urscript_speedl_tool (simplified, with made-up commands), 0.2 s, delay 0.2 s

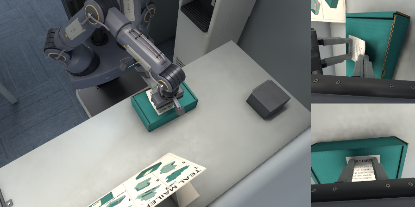R 44 845 449, -4 100 7, -86 0 -50, 40. L 4 836 518, 37 67 -64, -33 74 58, 0. Base. Camera 1689, 1 88 48, 100 -1 0

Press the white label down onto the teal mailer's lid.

right: speedl(in_tool([0.000, 0.000, 0.000, 0.00, 0.00, 0.00]), a=5)
right: rq_move(163)
left: speedl(in_tool([0.000, 0.000, 0.000, 0.00, 0.00, 0.00]), a=5)
left: rq_move(227)
set_base([0.000, 0.000, 0.00])
